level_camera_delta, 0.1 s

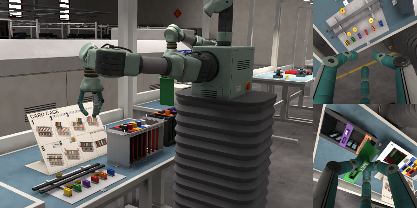R 88 215 1945, 0 100 1, -57 1 -82, 7, tips 0 -15 145, 3 9 142, -6 8 142. L -256 312 1347, 0 100 0, 56 0 83, 34, tips 0 25 147, 21 -12 147, -22 -12 147. Base. Camera 627, 0 20 98, 100 -2 0

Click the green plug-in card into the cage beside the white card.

R468500445499500500540t500539467i466474456m535474456 L500500500500500500501t500500500i500500500m500500500 B500500500
